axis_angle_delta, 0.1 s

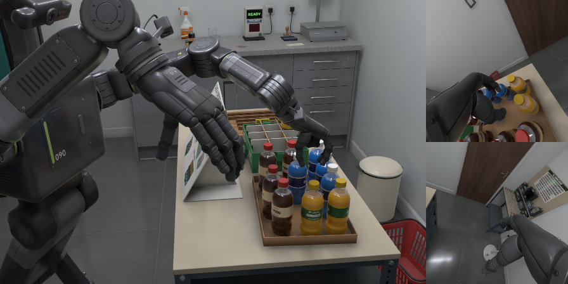R 552 -250 458, 0 0 -100, 100 0 0, 96, tips 15 -12 123, 21 106 124, 4 106 125, -13 107 122, -28 104 102. L 638 254 215, -1 0 -100, -80 -60 1, 40, tips 15 -20 124, 23 -74 126, 6 -74 125, -10 -40 66, -21 -39 59. Base. Camera 782 -719 731, -36 83 -43, 92 38 -4

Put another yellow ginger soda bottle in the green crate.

right position: 0.0 -0.1 0.0
left position: 1.2 -3.4 -1.0; rotation: 0.02 -0.39 -0.92 1.1; gripper: 4.0; thumb: 0.0 0.0 0.0; index: 0.0 0.0 0.0; middle: 0.0 0.0 0.0; ring: 0.0 0.0 0.0; little: 0.0 0.0 0.0
base: 0.0 0.0 0.0
